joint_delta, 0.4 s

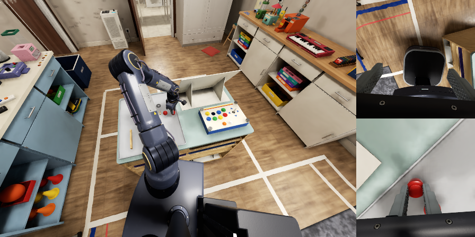R joints 46 40 -57 104 53 42 70, 80 -601 41, 0 0 -100, 31 95 0, 23. L joints -23 17 2 87 -19 86 28, 425 131 376, 0 0 -100, 0 -100 0, 110. Torso joints 474. Base. Head -83 57. Camera -20 -71 755, 6 -55 -83, -99 -12 0

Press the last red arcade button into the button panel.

R478442454530454519496477 L500499500501500500500500 B500500500 E501500
